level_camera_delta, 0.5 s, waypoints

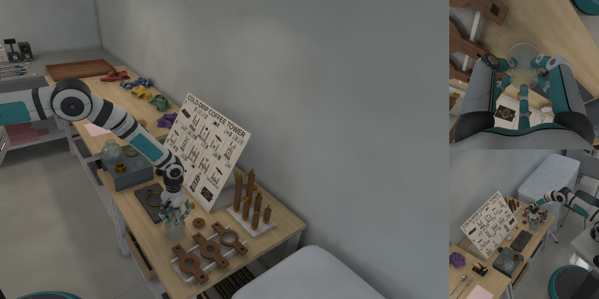R -150 911 896, 0 100 0, -37 0 93, 47, tips 0 -32 147, 30 -10 147, 18 25 147, -19 25 148, -30 -10 147. Base. Camera 1012, 3 54 84, 100 -6 0

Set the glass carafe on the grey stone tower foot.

R500495500500500500481t500519492i474508487m484478487r516478487l525509487 B500500500
